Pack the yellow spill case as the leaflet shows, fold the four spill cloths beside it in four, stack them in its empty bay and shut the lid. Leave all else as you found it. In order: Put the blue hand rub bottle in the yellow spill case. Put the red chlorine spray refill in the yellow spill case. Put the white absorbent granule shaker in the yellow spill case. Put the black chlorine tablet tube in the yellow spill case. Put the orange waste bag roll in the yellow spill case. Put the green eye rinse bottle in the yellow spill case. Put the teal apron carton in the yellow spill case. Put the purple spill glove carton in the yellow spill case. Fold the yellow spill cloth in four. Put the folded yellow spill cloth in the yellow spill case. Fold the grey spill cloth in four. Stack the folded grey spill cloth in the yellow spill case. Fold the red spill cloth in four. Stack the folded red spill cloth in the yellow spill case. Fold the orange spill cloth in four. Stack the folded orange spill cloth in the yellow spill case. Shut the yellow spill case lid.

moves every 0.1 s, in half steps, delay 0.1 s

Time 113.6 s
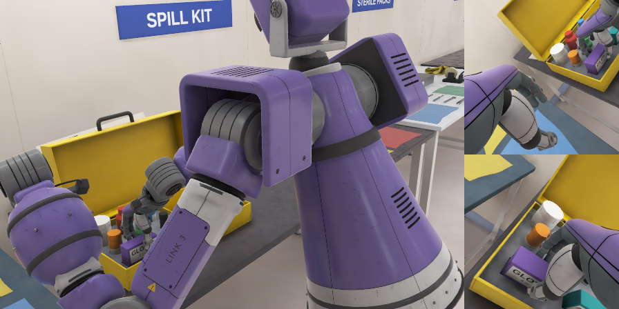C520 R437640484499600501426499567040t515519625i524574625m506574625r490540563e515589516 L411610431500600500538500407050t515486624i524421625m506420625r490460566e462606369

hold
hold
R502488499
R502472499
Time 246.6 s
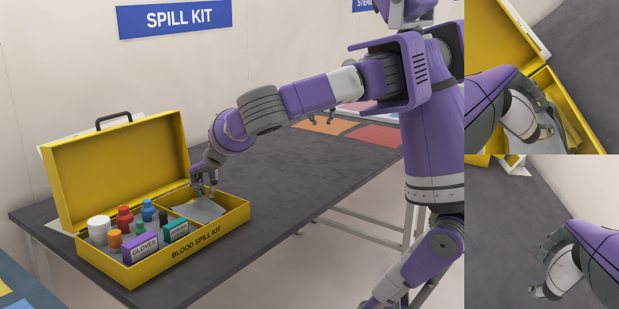C520 R581618658500600500401500514036t515521624i524572625m506572625r490540566e679557653 L474645559501600500573500432026t515474624i524433625m507433625r490460566e513559480

L498510501
hold
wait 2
L500502500
L500506500
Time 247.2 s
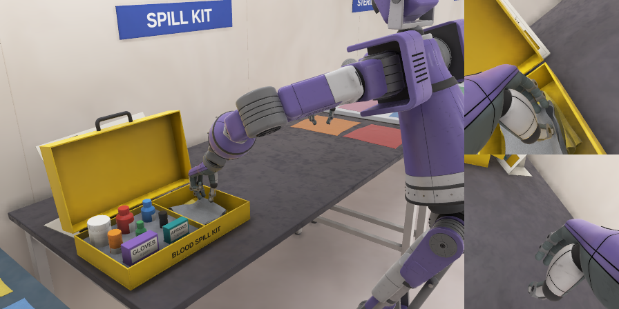C520 R581618658500600500401500514036t515521624i524572625m506572625r490540566e679557653 L473647559501600500573500432026t515474624i524433625m507433625r490460566e513561482

L500510500
L498512501
L498512501
L498512501
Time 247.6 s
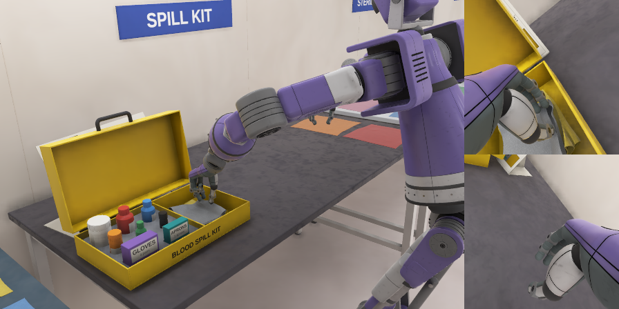C520 R581618658500600500401500514036t515521624i524572625m506572625r490540566e679557653 L473649559501600500573500432026t515474624i524433625m507433625r490460566e513561482

L498512501
L498512501
L500512500
L500514500
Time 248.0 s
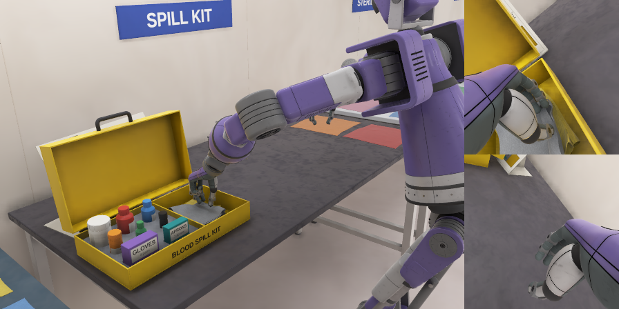C520 R581618658500600500401500514036t515521624i524572625m506572625r490540566e679557653 L473651560500600500573500432026t515474624i524433625m507433625r490460566e513563484

L498514501
L500500500m500498501
Lm500496502
Lt499500500
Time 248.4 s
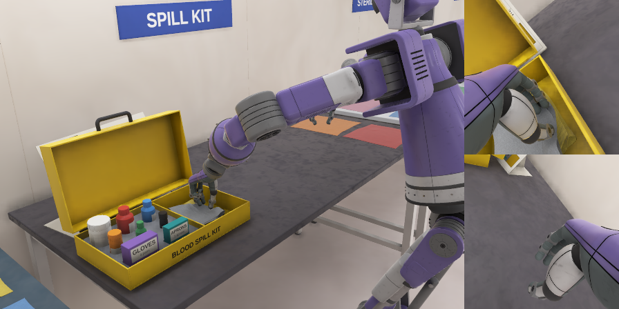C520 R581618658500600500401500514036t515521624i524572625m506572625r490540566e679557653 L473653560501600500573500432025t515474624i524433625m506434625r490460566e513564484

hold
hold
Lm500498500
hold
L500490500
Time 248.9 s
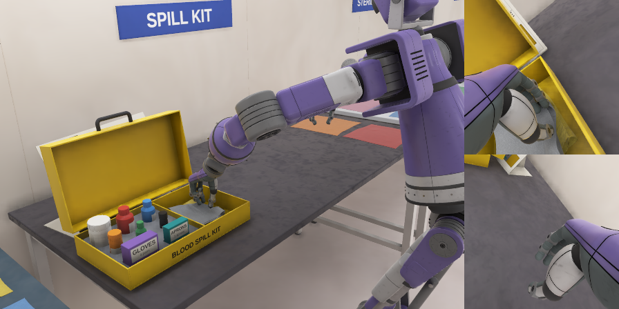C520 R581618658500600500401500514036t515521624i524572625m506572625r490540566e679557653 L473652560500600500573500432026t515474624i524433625m506432625r490460566e513563484

L502478499
L502460499m500500501
L501446497t500502500i500498500m500499500
L506438499500502500500t500505500i500495500m500497499
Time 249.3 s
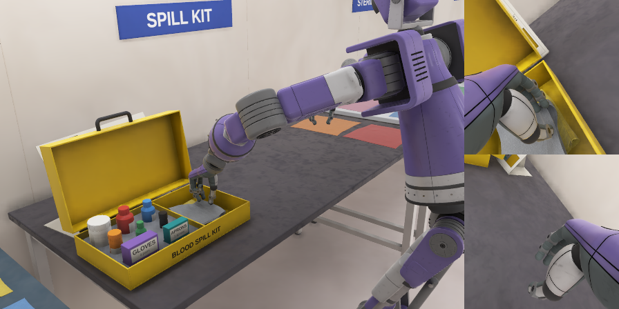C520 R581618658500600500401500514036t515521624i524572625m506572625r490540566e679557653 L473648560500600500573500432027t515474624i524433625m506431626r490460566e513561482

L516436501500504500500m500497499
L535442508500512500500
L556452516500520500500
L574460520500528500500
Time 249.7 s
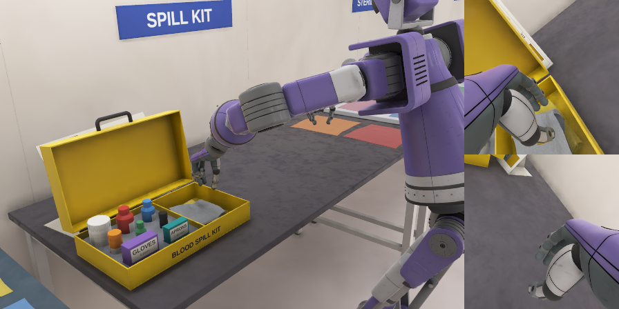C520 R581618658500600500401500514036t515521624i524572625m506572625r490540566e679557653 L477635560500600500571500429035t514478624i524428625m506428625r490460566e515557477

L584466522500532500500
L586468523500532500500
L585468522500532500500e502486495
L581470522500530500500
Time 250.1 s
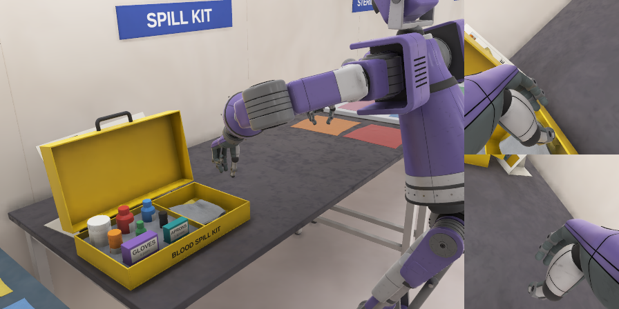C520 R581618658500600500401500514036t515521624i524572625m506572625r490540566e679557653 L494627565499600500554501416036t514479624i524428625m506428625r490460566e516555473

L568476519499526498500
L559480517499522498500
L546484514499518498500
L533488509500512500500
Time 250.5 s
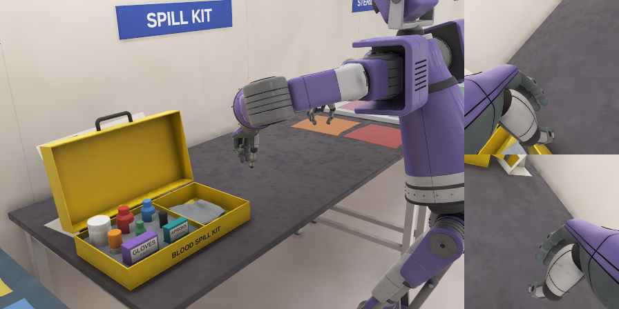C520 R581618658500600500401500514036t515521624i524572625m506572625r490540566e679557653 L509621569499600500536500407036t514479624i524428625m506428625r490460566e516553473

L522492505500508500500
L511496504
L504498503
hold
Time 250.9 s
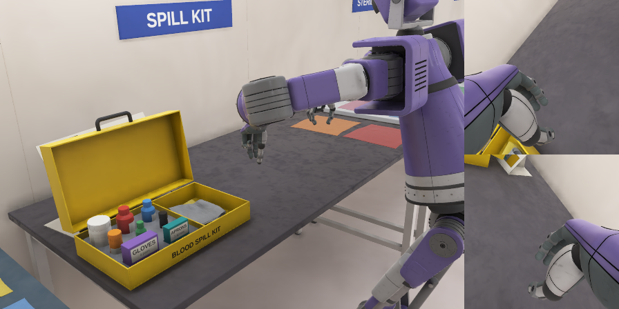C520 R581618658500600500401500514036t515521624i524572625m506572625r490540566e679557653 L514619570499600500530500405036t514479624i524428625m506428625r490460566e516552474

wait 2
B500499500
B500496500
B500494500
B500492500
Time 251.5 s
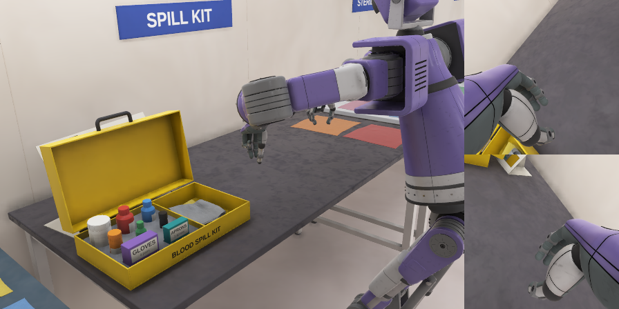C520 R581618658500600500401500514036t515521624i524572625m506572625r490540566e679557654 L514619570499600500530500405036t514479624i524428625m506428625r490460566e516552475

B500490500
B500488500
B500486500
B500484500
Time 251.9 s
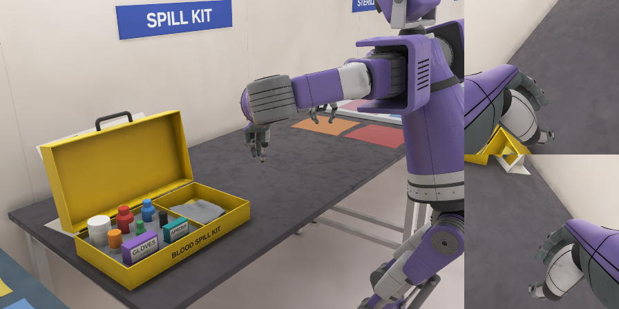C520 R584618661500600500401500514036t515521624i524572625m506572625r490540566e682557657 L517619573499600500530500405036t514479624i524428625m506428625r490460566e519552477

B500482500
B500480500
B500479500
B500477500
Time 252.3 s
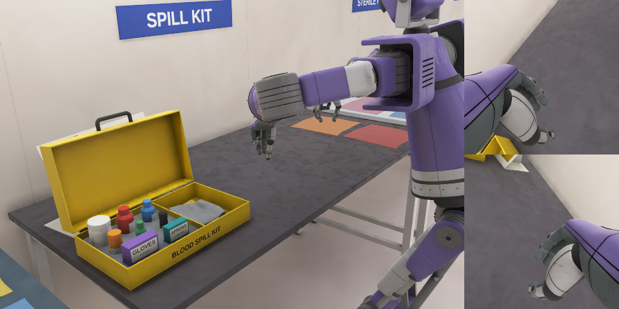C520 R589618667500600500401500514036t515521624i524572625m506572625r490540566e687557662 L522619579499600500530500405036t514479624i524428625m506428625r490460566e524552483

B501475500
B501473500
B500471500
B500470500
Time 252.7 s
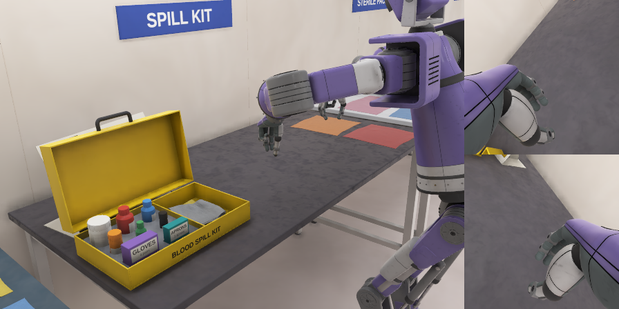C520 R596618674500600500401500514036t515521624i524572625m506572625r490540566e694557670 L529619587499600500530500405036t514479624i524428625m506428625r490460566e530552491

B500469500
B500467500
L500500500 B500466500
B500465501
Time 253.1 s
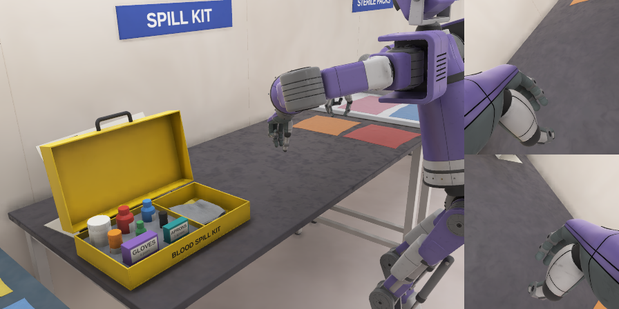C520 R605618684500600500401500514036t515521624i524572625m506572625r490540566e703557680 L538619596499600500530500405036t514479624i524428625m506428625r490460566e539552500

B501463501
B501462500
B500462500
B500461500
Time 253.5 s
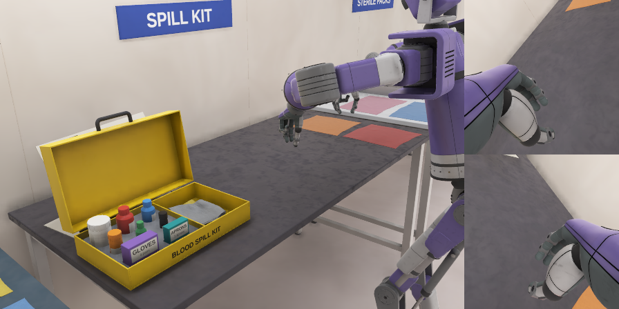C520 R615618695500600500401500514036t515521624i524572625m506572625r490540566e713557691 L548619608499600500530500405036t514479624i524428625m506428625r490460566e550552512

B500461500
B500459500
B500459500
B500459500
